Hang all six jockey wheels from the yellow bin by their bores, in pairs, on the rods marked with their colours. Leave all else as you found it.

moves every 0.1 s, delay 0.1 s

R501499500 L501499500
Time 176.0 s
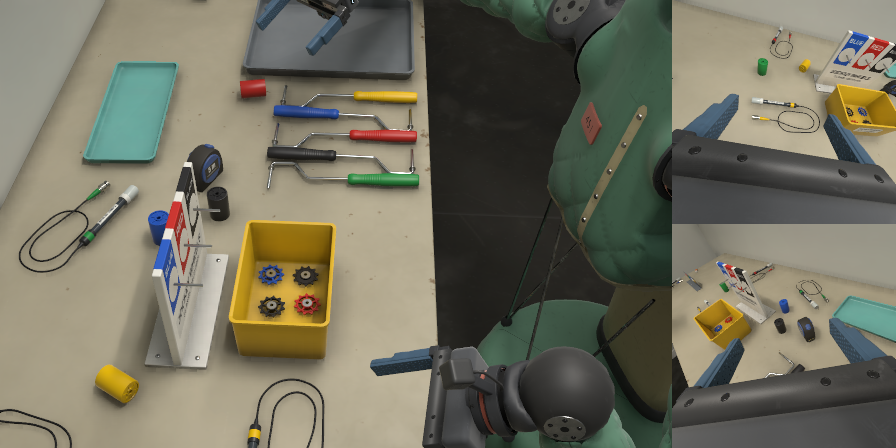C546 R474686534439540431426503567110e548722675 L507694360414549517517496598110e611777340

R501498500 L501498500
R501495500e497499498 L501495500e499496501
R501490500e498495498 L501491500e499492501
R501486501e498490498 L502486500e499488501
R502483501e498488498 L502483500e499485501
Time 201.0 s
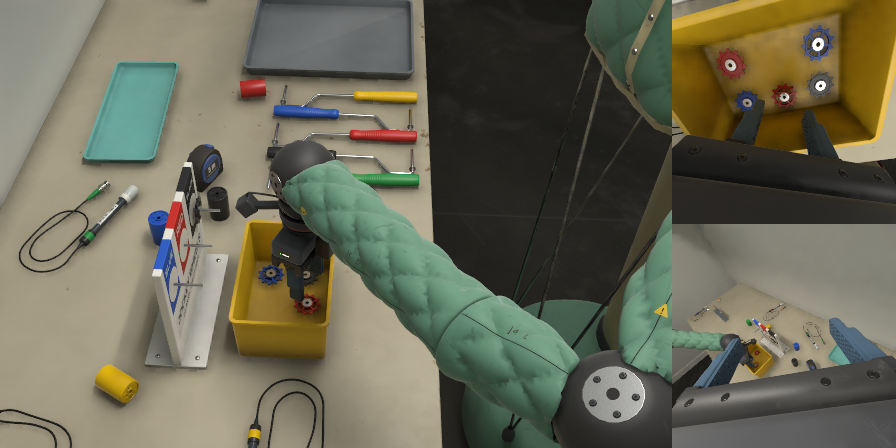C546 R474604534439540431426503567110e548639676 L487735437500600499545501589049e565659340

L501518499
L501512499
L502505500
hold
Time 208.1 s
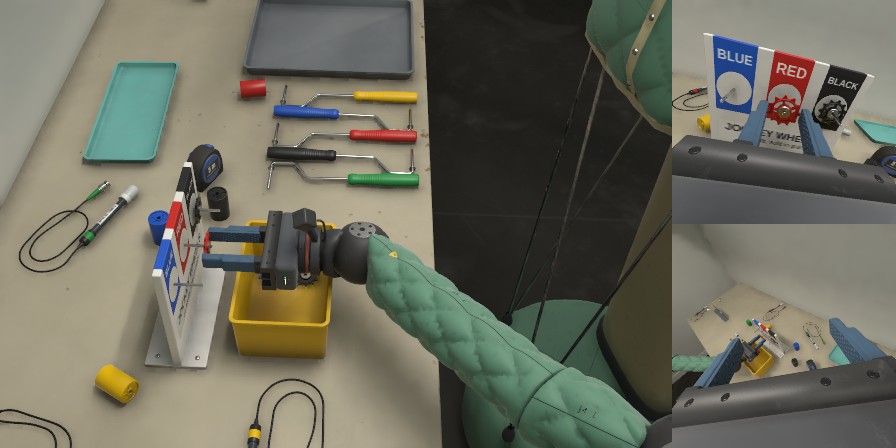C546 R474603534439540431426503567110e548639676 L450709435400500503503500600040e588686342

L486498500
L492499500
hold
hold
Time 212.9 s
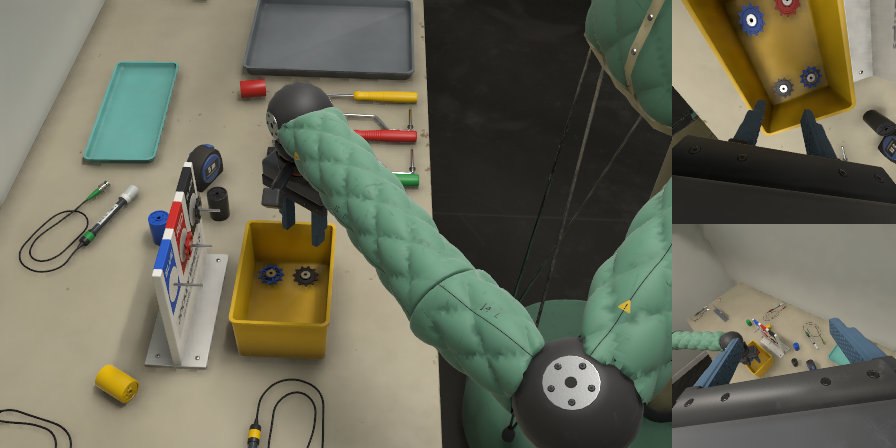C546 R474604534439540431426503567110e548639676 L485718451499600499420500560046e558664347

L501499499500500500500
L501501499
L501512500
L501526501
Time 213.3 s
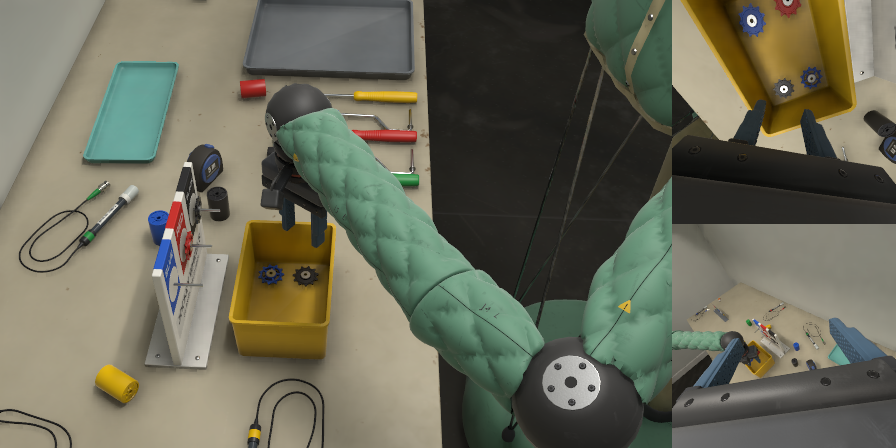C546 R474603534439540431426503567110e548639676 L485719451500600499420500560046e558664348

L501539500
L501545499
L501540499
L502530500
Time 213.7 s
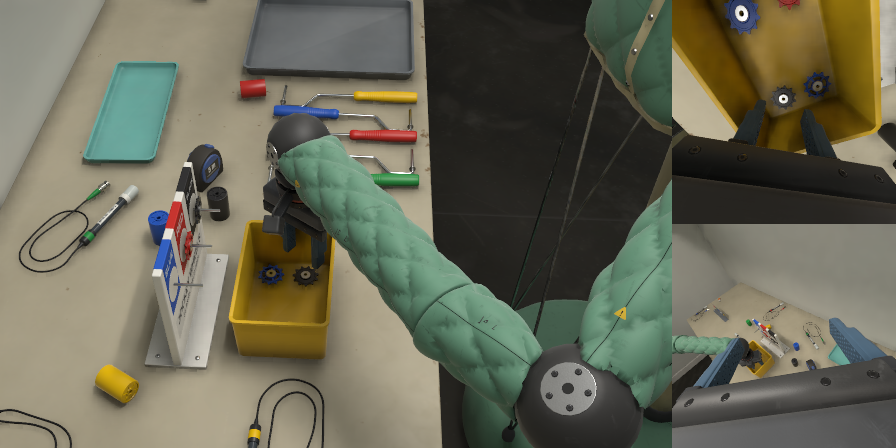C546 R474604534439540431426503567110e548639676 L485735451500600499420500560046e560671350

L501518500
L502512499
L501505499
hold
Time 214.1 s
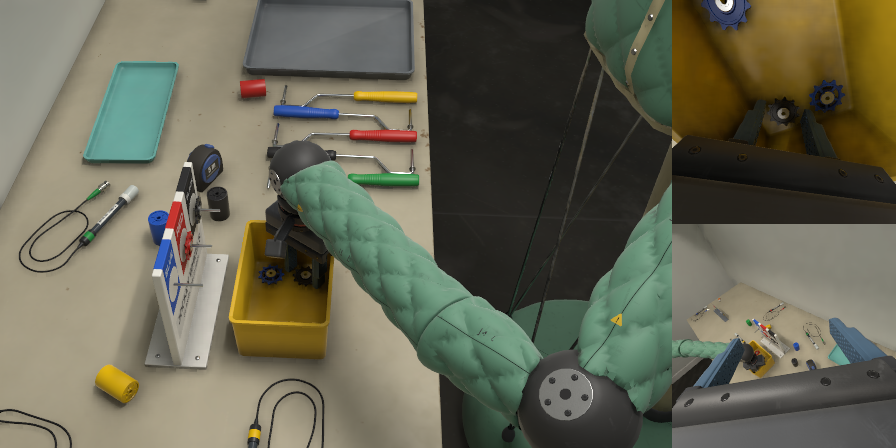C546 R474603534439540431426503567110e548639676 L485743451500600499420500560046e561674351

hold
L501499499500500500460
L501499500500500500460
L501499500500500500460
L501499499500500500460
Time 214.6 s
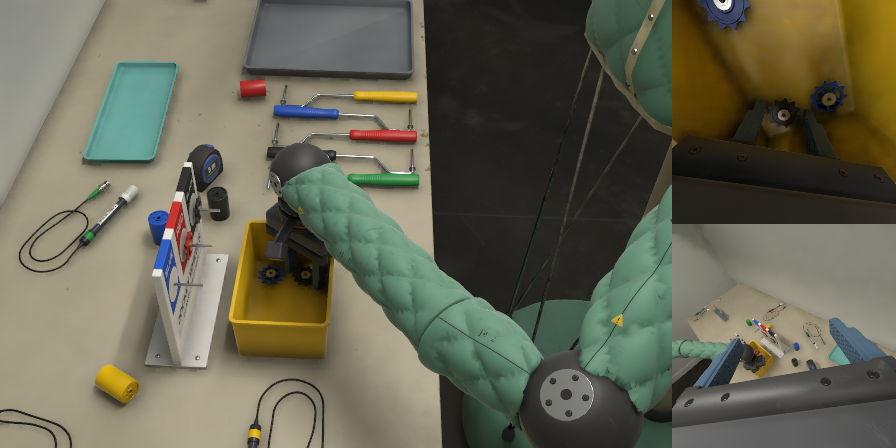C546 R474604534439540431426503567110e548639676 L485743451500600500420500560040e561674351

L501499499
hold
L501495500
L501489499
L501479499
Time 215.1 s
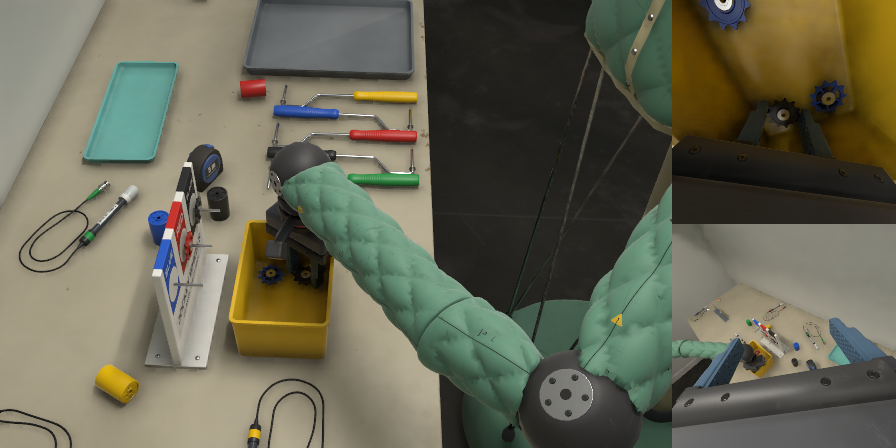C546 R474604534439540431426503567110e548639676 L485741451500600499420500560040e561673351

L501470499e492487498
L501461500
L501455500
L502457500
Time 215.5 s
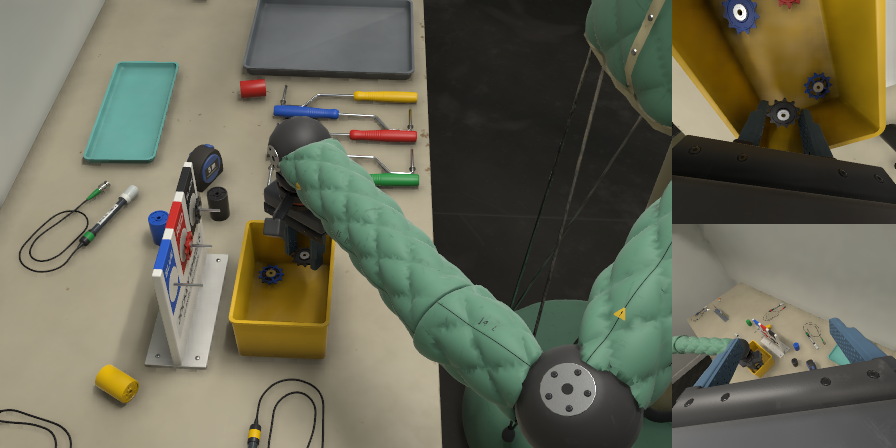C546 R474603534439540431426503567110e548639676 L485727451500600499420500560040e559667349

L501465500
L501477499
L501488499
hold
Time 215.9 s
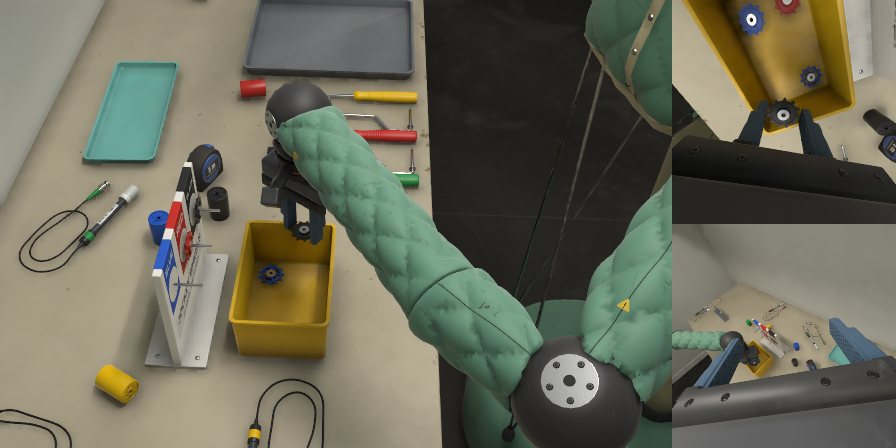C546 R474604534439540431426503567110e548639676 L485717451500600499420500560040e557663348

hold
hold
L498496500500504507500
L496492500500509514500
L494490500500511517500
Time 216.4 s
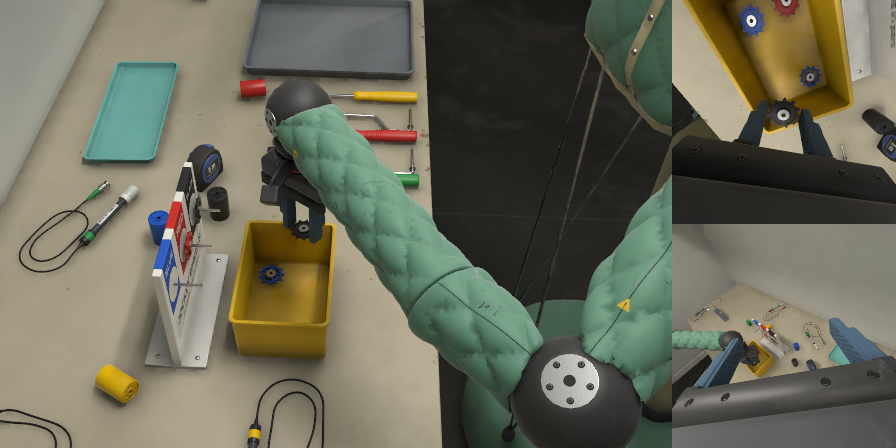C546 R474604534439540431426503567110e548639676 L484716451494600499423496563040e558662346

L494490500500511516500
L493492500499512516500
L492493500498512516500
L491494500497512517500
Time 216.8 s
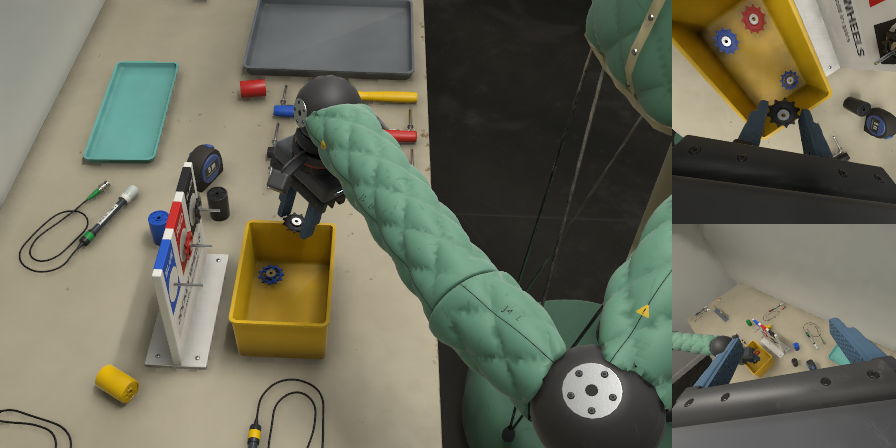C546 R474603534439540431426503567110e548639676 L481713452471596501437480575040e562661342

L491494501497512517500
L491495500497512516500
L491496500496512516500
L490497500496512516500
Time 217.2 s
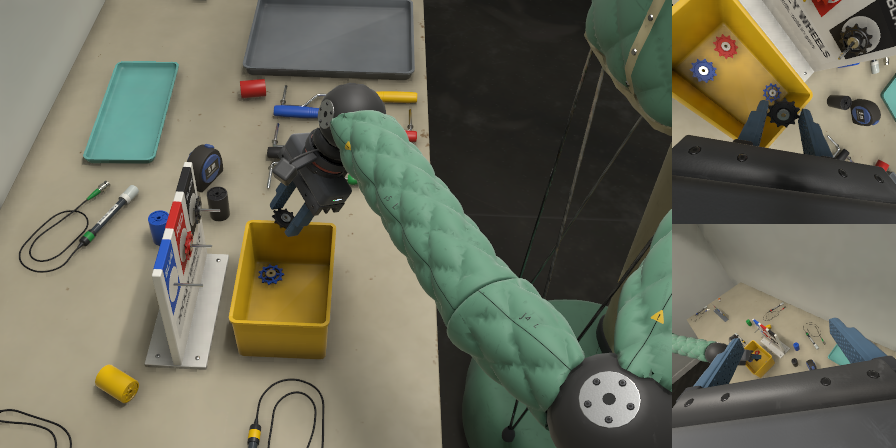C546 R474604534439540431426503567110e548639676 L477711452450587503457472586040e565660339

L490497501496511516500
L490497501495511517500
L490497501495510518500
L490498501495510518500
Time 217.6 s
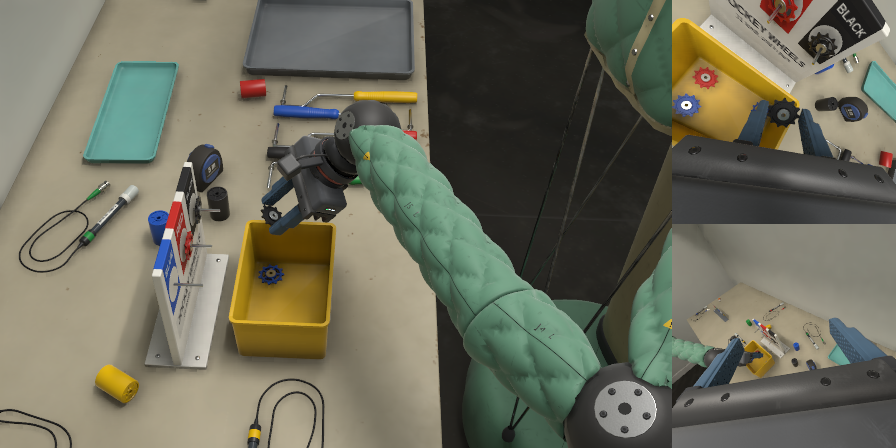C546 R474603534439540431426503567110e548639676 L472710453433574507478471593040e569661337

L490498501495509518500
L491498501495508518500
L490498500495507518500
L490498500494505519500
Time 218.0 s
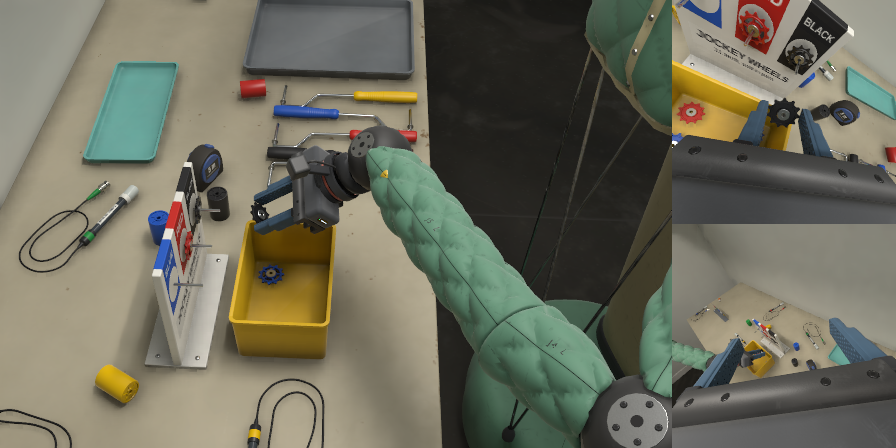C546 R474603534439540431426503567110e548639676 L468710453417555511497475597040e573665337

L491498500494504519500
L492497500494503519500e505516506
L491496499494502520500e504517508
L492496499494500520500
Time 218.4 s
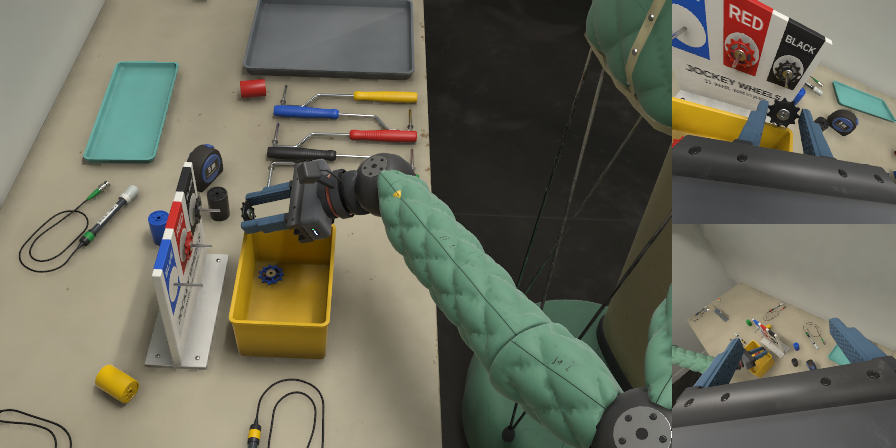C546 R474603534439540431426503567110e548639676 L463709453406533512508485599040e576671339

L494496499494497519500
L495496499493496518500
L495496499493496518500
L493496499495497513500
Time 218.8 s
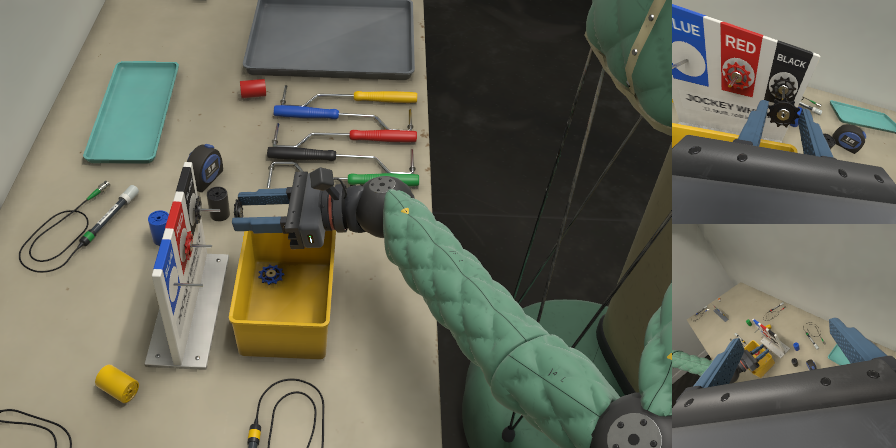C546 R474603534439540431426503567110e548639676 L460708453401509507507497600040e578680343

L493498500498498507500
L495497499
L499499499
hold
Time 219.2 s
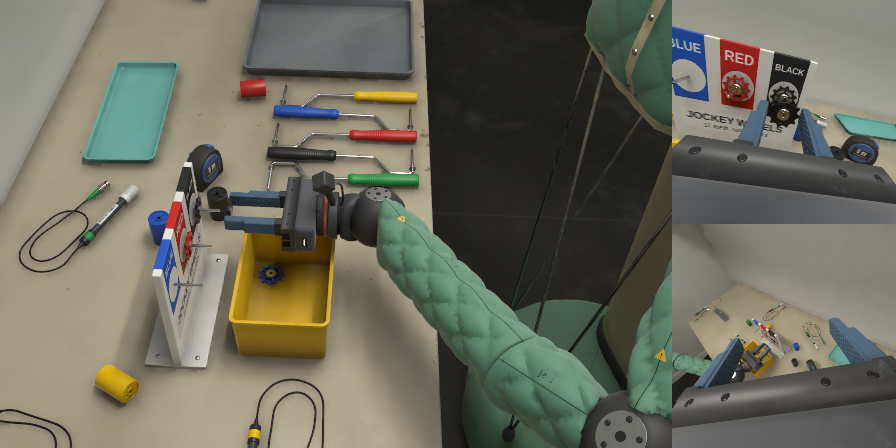C546 R474604534439540431426503567110e548639675 L457708453400500504504501600040e577682345

hold
L499498499
L496498499
L494498500
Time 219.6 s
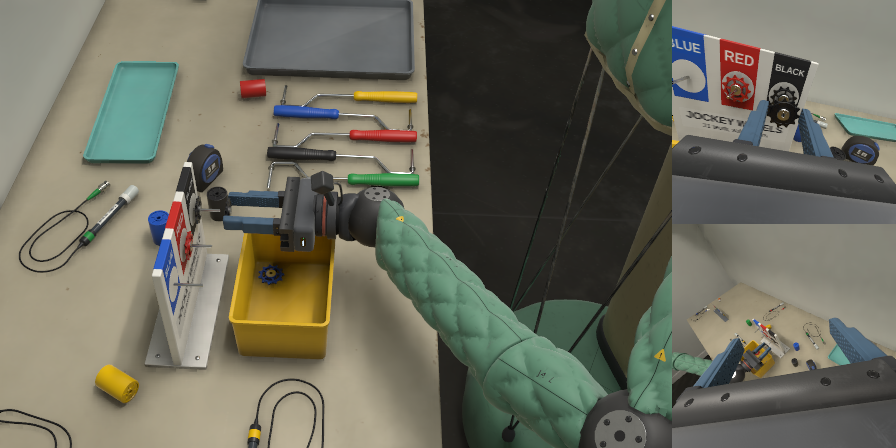C546 R474603534439540431426503567110e548639676 L456708453400500504504501600040e576682346

L494499500
L492498500
L490498500
L487499500e488498507
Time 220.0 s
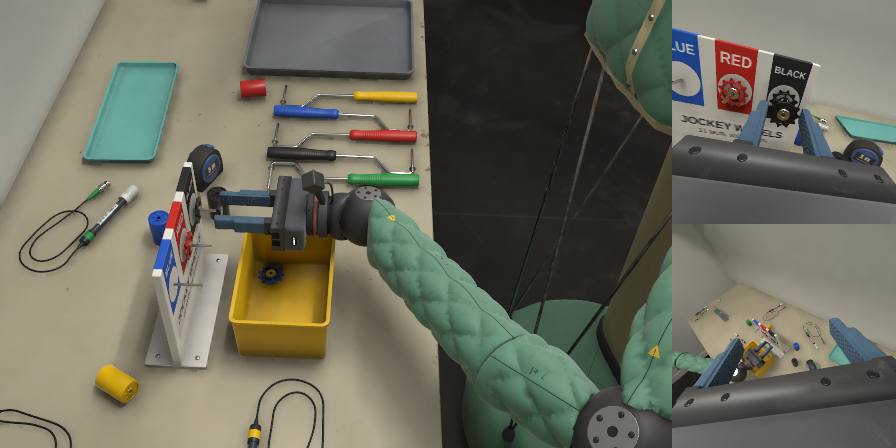C546 R474603534439540431426503567110e548639676 L453708453400500504504501600040e574682347

L486499500e487498508
L491499499e491499506
L498498499e495500504
L501498499
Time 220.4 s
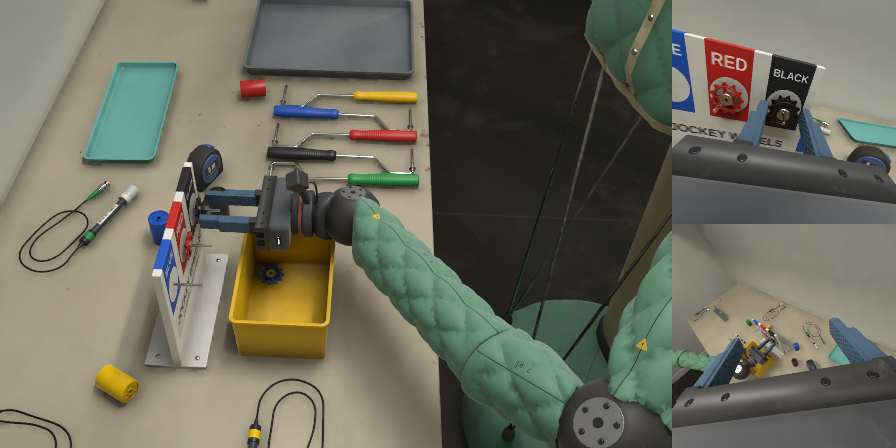C546 R474604534439540431426503567110e548639675 L449708453400500504504501600040e572681348

hold
hold
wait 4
L502498500500499500510
L502498500500499500509
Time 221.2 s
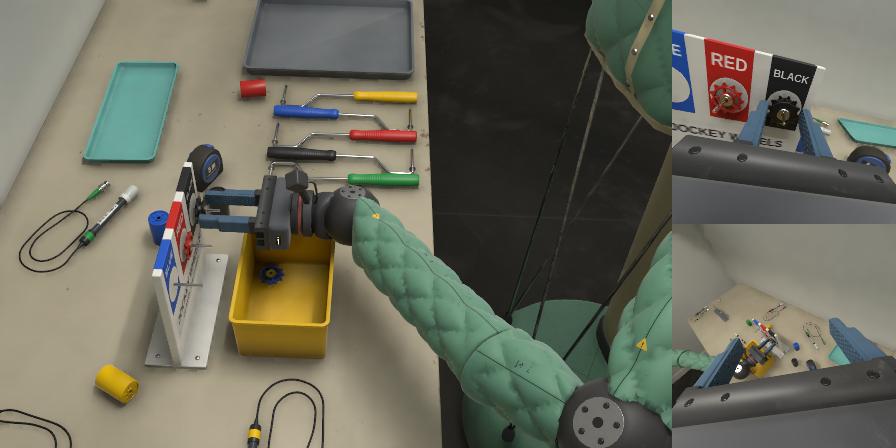C546 R474604534439540431426503567110e548639676 L448708453400500504504501600040e572681348

hold
hold
L504499499
L510499499
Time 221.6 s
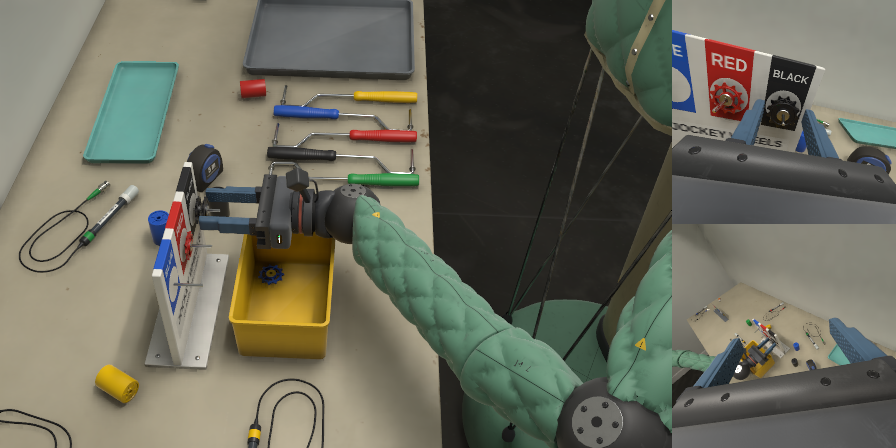C546 R474603534439540431426503567110e548639676 L449707454400500504504501600049e572681348

L520497498
L530494497501501499500
L535490492502501495478
L534484485504500490500e515481477
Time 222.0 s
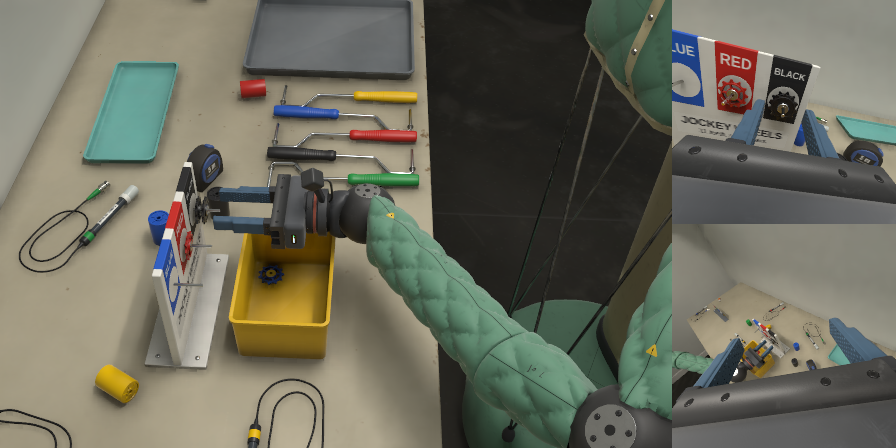C546 R474604534439540431426503567110e548639676 L458706453400501504504500600049e578680343

L528483480505500486474
L522489479505499483500
L517497480505499481500
L514501480505498481500
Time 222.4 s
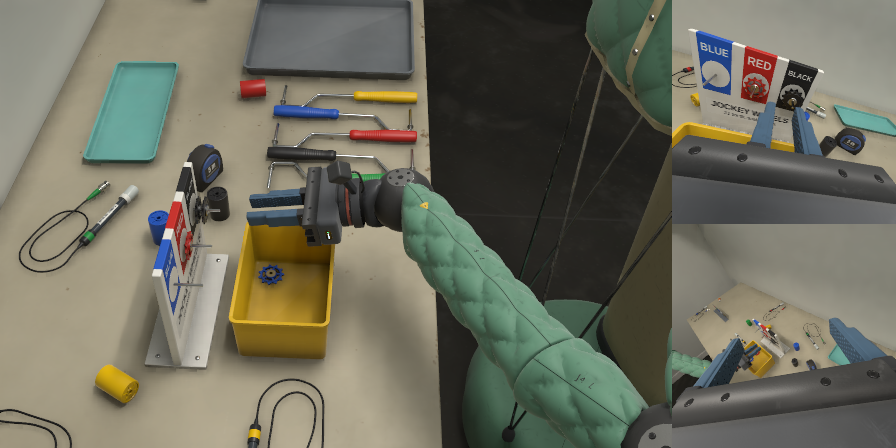C546 R474603534439540431426503567110e548639676 L468702446403522504503492600023e583670333

L513503480504497481500
L513504481504497481500
L511505482504496481500
L511506482504496481500
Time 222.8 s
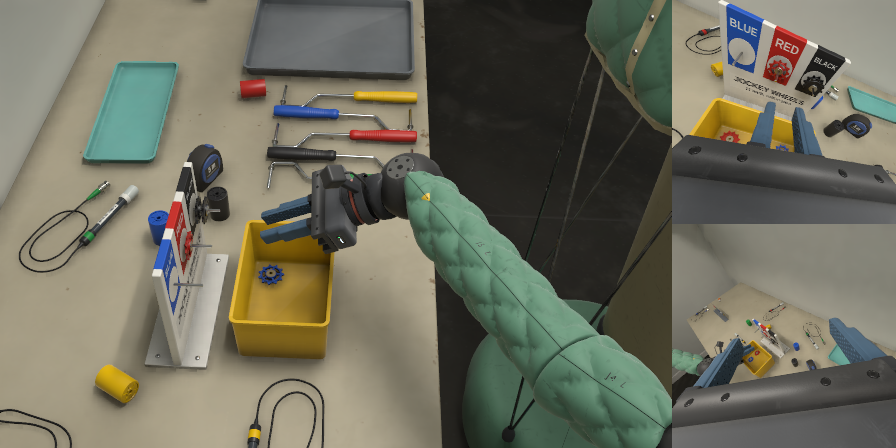C546 R474604534439540431426503567110e548639676 L474704438412547503496486599023e586661328

L510506483504495481500
L510506484504494480500
L509507486503494481500
L509507487503493481500
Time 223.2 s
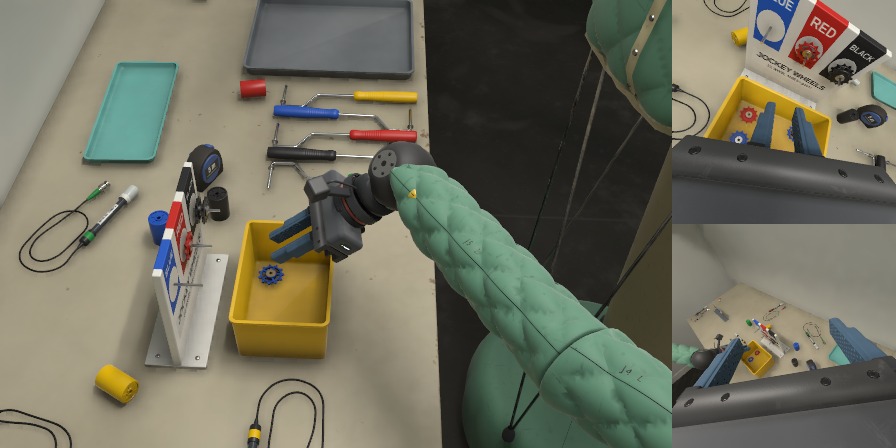C546 R474603534439540431426503567110e548639676 L477707431428569500484482597023e585654325

L509507488503493481500e489488501
L509506489504492482500e488489502
L508506489503491482500
L508506491503491482500
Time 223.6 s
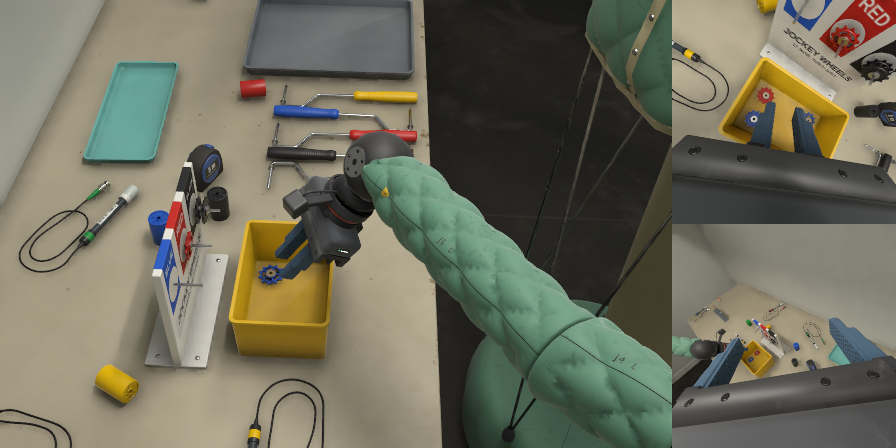C546 R474604534439540431426503567110e548639676 L481710426448585498469484594023e581649325

L507506492503490482500
L508507493503490483500
L507505494503490484500
L506503496504489484500
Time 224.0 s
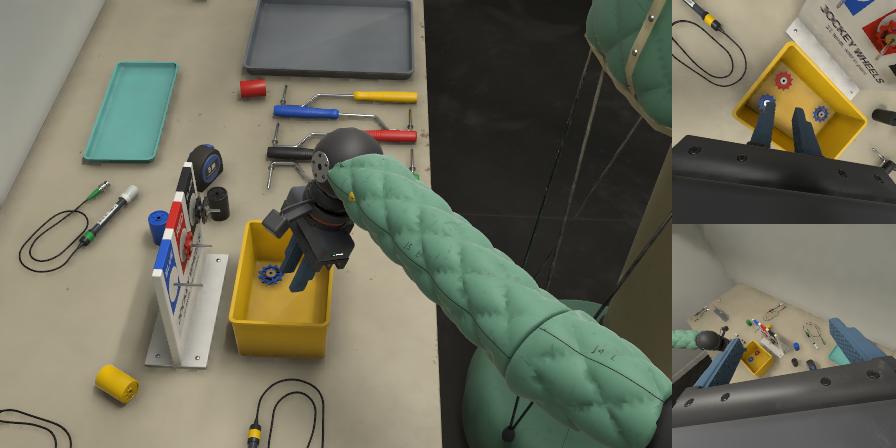C546 R474604534439540431426503567110e548639676 L483713424471596496453489588023e577649327

L506503497504488484500
L506504497503488484500
L505505497502490487500
L504507498502494491500
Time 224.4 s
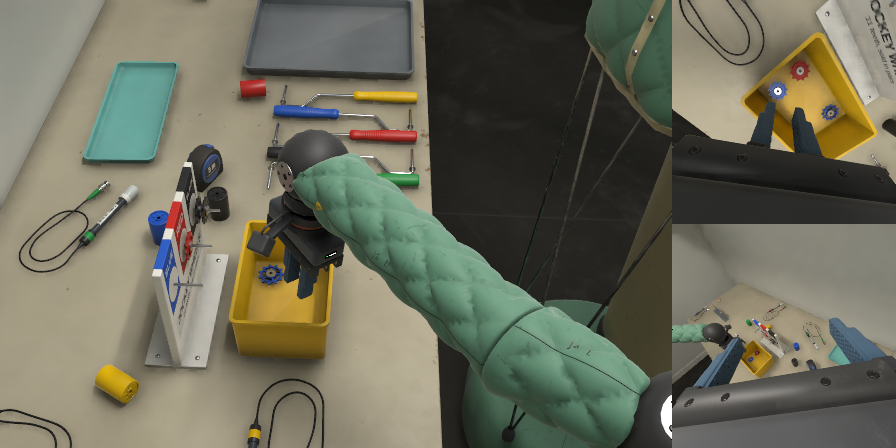C546 R474603534439540431426503567110e548639676 L485715423494600498438497578023e573650330

L503507499501497495500
L502503499
hold
hold
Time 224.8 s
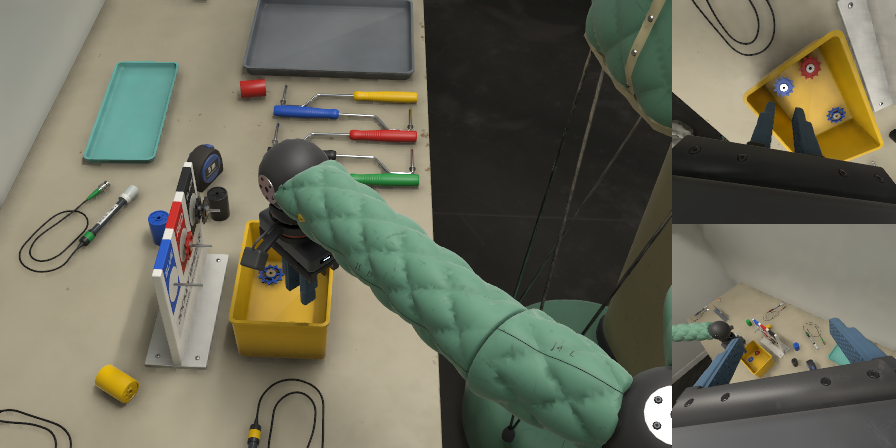C546 R474603534439540431426503567110e548639676 L486718422500600499434501575023e572651331

hold
L501513500
L501527500
L502540500
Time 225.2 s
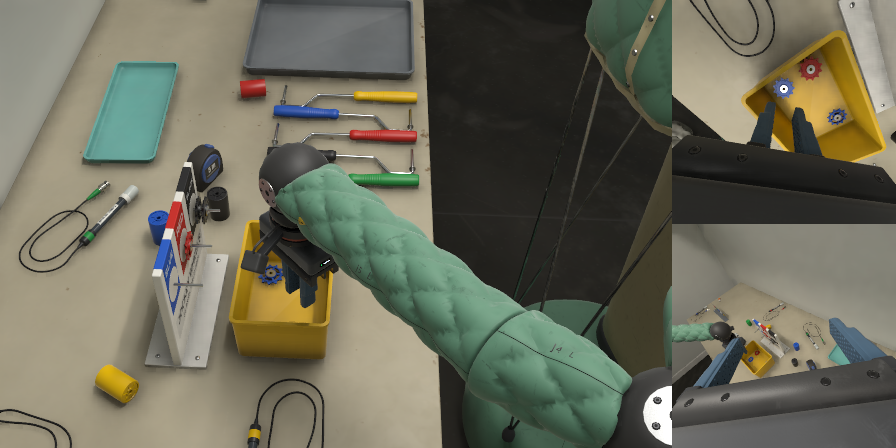C546 R474604534439540431426503567110e548639676 L486723422500600499435501576023e572653332

L501543499
L501538499
L502528499e498510506
L501517499
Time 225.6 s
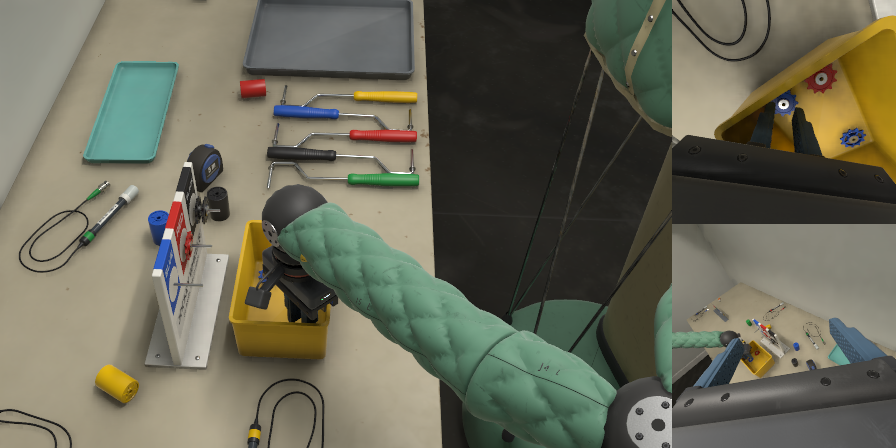C546 R474604534439540431426503567110e548639676 L486739422500600499435501576023e573660334

L501511499
L501506500
hold
L501500500500500500491
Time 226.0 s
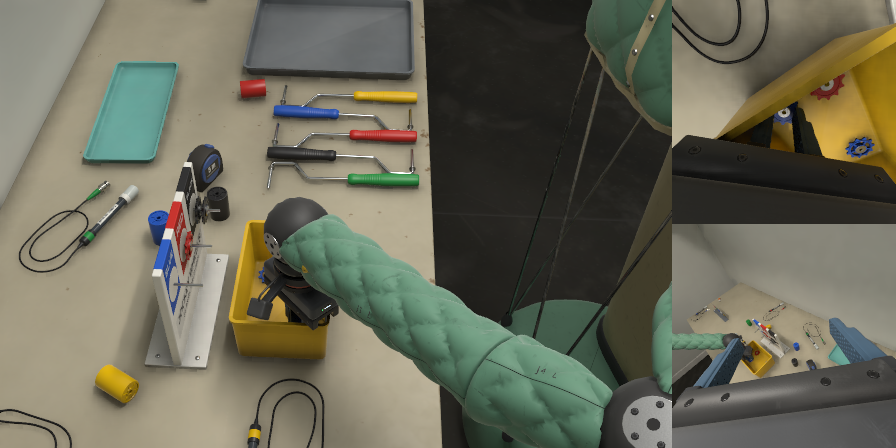C546 R474603534439540431426503567110e548639676 L486742422500600499434500576023e573660335

hold
hold
hold
L501500500500500501496
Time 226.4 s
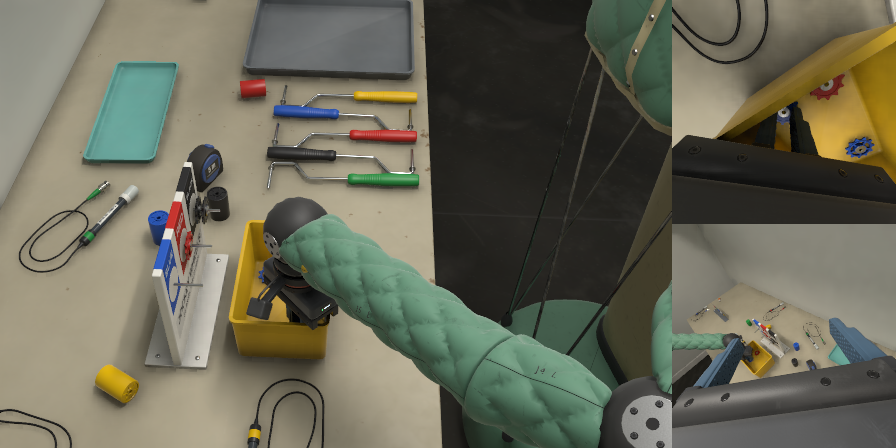C546 R474604534439540431426503567110e548639676 L486742422500600499434501575017e573660335

L500499502
L498498504
hold
L499498501501500500530
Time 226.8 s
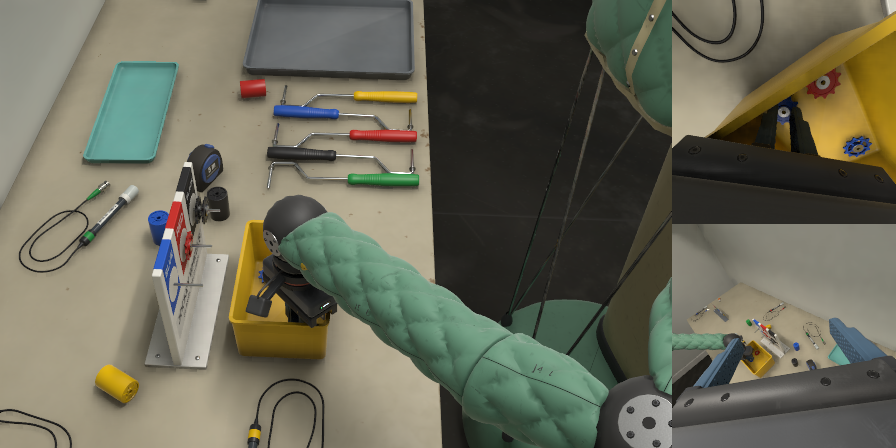C546 R474604534439540431426503567110e548639676 L485742424499600499434500576016e572661335

hold
L501498499500500500500
hold
hold
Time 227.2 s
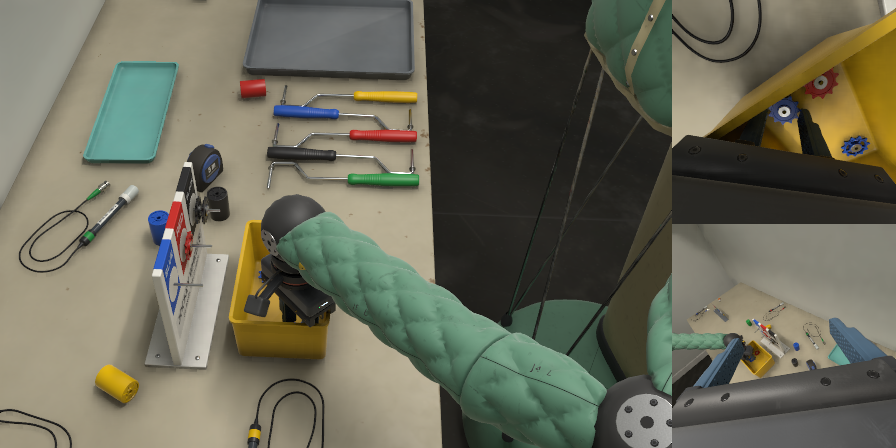C546 R474603534439540431426503567110e548639676 L485741424499600499434500576046e572661335

L501499500
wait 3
L501501499500501500500
L501503499
L502503499
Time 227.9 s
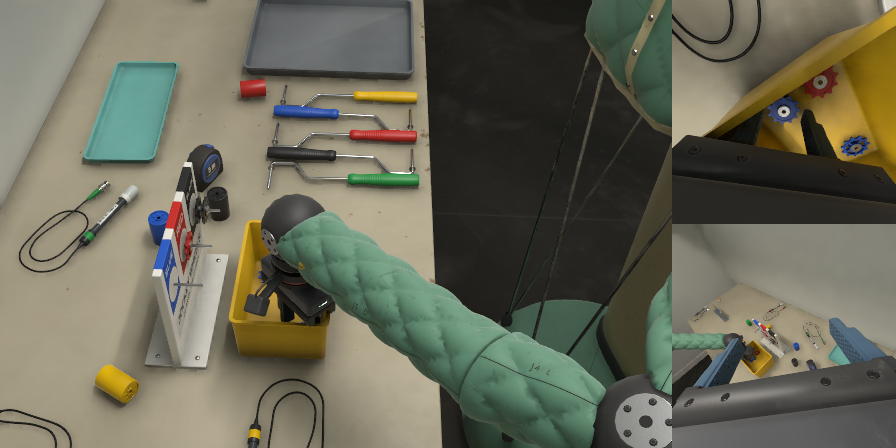C546 R474603534439540431426503567110e548639676 L485742424500600499435500576046e572661336

hold
L501499499
L501499500500500500460
L501499500500500500460
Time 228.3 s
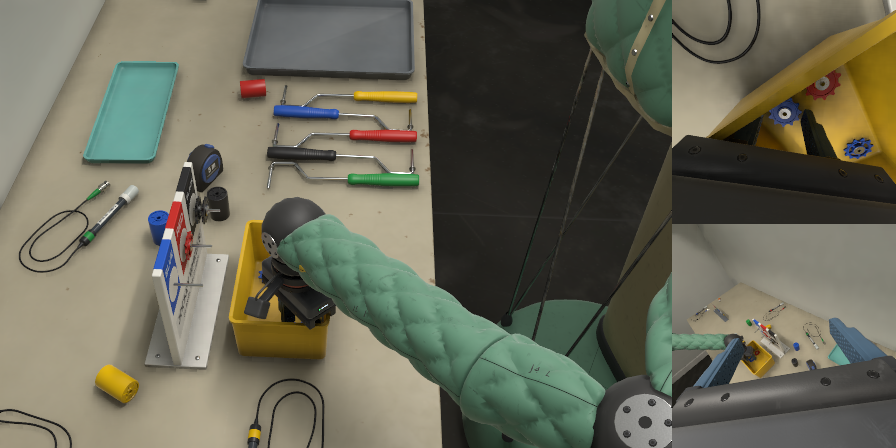C546 R474603534439540431426503567110e548639676 L485743424500600499435500576046e572661336

L501499499500500500460
hold
L501498499500500500490
L501498500500500500490
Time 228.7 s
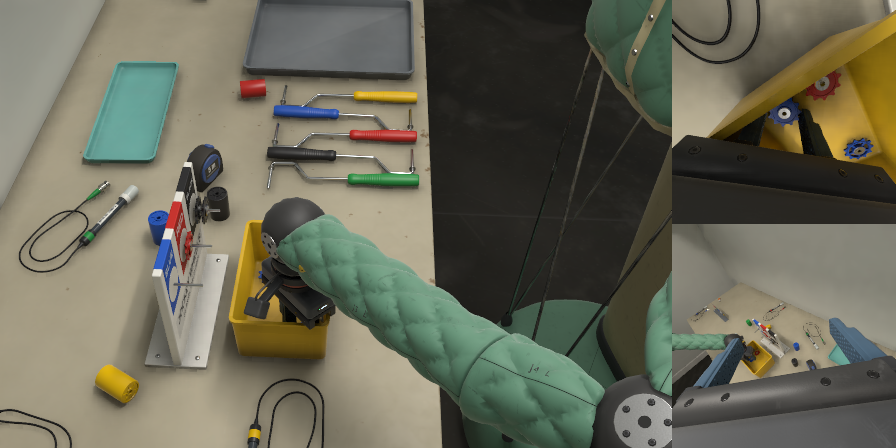C546 R474603534439540431426503567110e548639676 L485743423500600499435501576040e572661336

L501498500500500500490
L501493500
L501485499
L501474499
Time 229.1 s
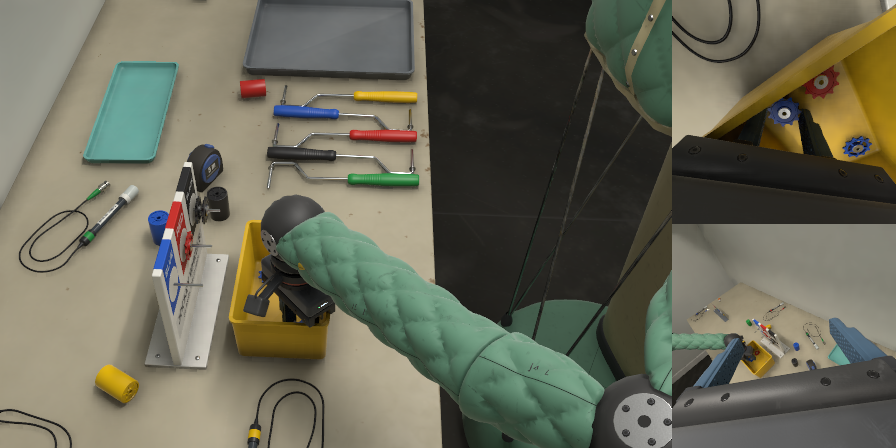C546 R474604534439540431426503567110e548639676 L485740424500600499435501576040e572660335

L501465500
L501458500
L501454500
L502461499
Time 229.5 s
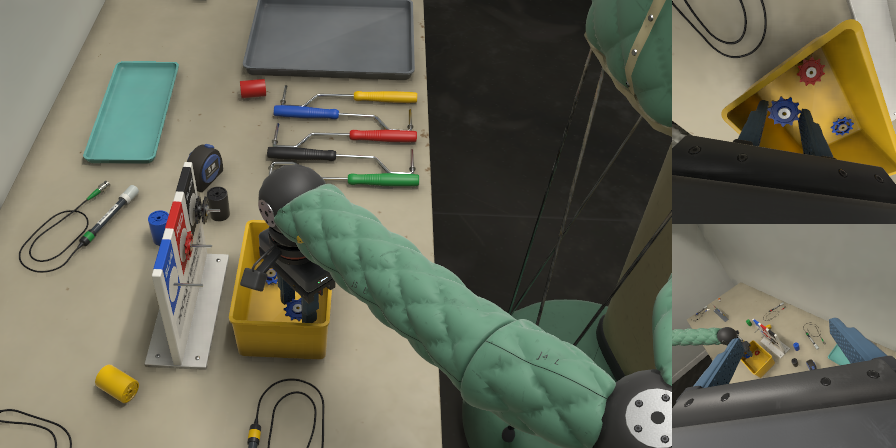C546 R474603534439540431426503567110e548639676 L485725424500600499435500576040e571654333

L501470499
L501483499
hold
hold
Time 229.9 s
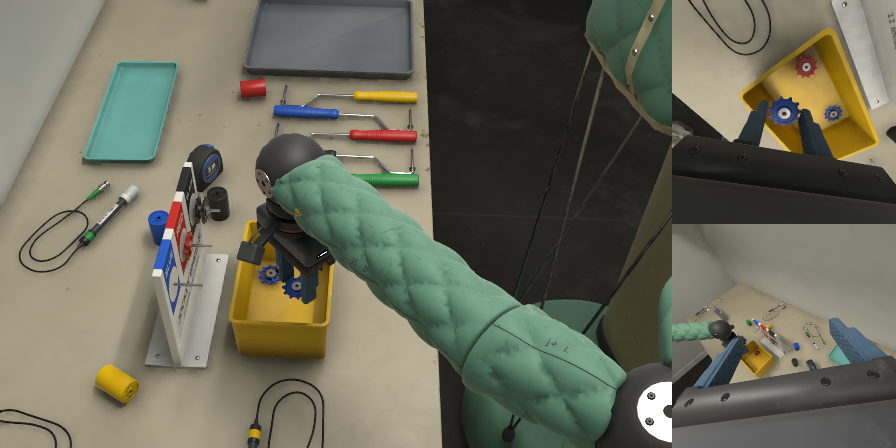C546 R474604534439540431426503567110e548639676 L485717424500600499435501576040e571651332

hold
L498496499499502508500
L495492498498504516500
L493490497497505519500e510495492
L493491496496505518500
